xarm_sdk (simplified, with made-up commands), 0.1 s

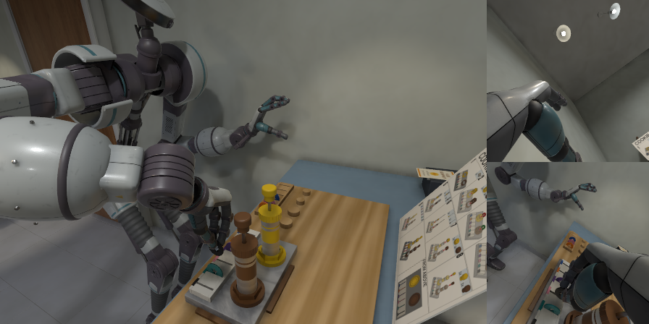R 556 -298 141, -1 4 -100, -1 100 4, 0, tips 21 48 152, 33 67 154, 9 65 154. L 477 313 248, 100 -1 -2, -2 9 -100, 119, tips 21 14 152, 30 -130 154, 6 -130 154. Base. Camera 876 -690 543, -47 79 -40, 87 49 -5
right.set_servo_cartesian([556.4, -298.4, 140.8, 177.7, -0.5, -179.4])
right.set_gripper_position(0)
right.move_thumb(21.5, 48.2, 152.3)
right.move_index(32.6, 66.6, 154.1)
right.move_middle(9.2, 65.2, 154.4)
left.set_servo_cartesian([477.1, 313.2, 247.6, -91.1, 5.0, -90.6])
left.set_gripper_position(850)
left.move_thumb(21.4, 13.6, 151.9)
left.move_index(29.9, -129.7, 153.6)
left.move_middle(5.8, -130.2, 154.5)
base.move(0.0, 0.0, 0.0)

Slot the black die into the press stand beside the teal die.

right.set_servo_cartesian([559.7, -347.1, 134.8, 178.1, -0.5, -179.4])
right.move_thumb(24.3, 67.6, 144.1)
right.move_index(31.0, 57.2, 150.5)
right.move_middle(7.5, 54.6, 149.3)
left.set_servo_cartesian([477.0, 313.0, 248.9, -90.9, 5.0, -90.5])
left.move_thumb(21.4, 13.5, 151.9)
left.move_index(29.9, -129.6, 153.6)
left.move_middle(5.8, -130.1, 154.5)
